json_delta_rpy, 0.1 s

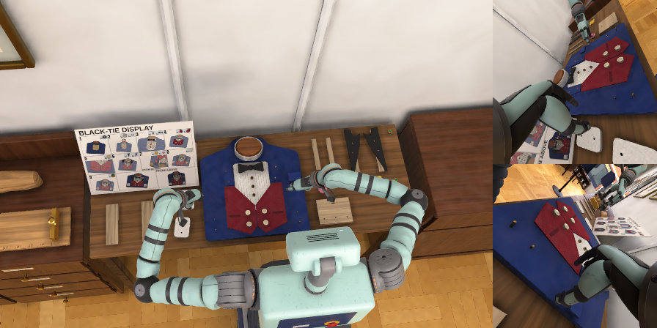R 447 -52 919, 18 4 -98, 5 100 5, 41, tips 13 2 105, 12 77 105, 5 36 63. L 398 341 1001, 0 0 -100, -61 79 0, 21, tips 13 -16 105, 13 -62 106, 6 -36 62. Base. Camera -231 279 2761, 40 -7 -91, -11 -99 3

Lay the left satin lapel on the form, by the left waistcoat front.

{"right": {"position": {"x": 13.7, "y": -19.8, "z": -0.6}, "rotation": {"roll": -0.2, "pitch": -1.0, "yaw": -0.4}}}
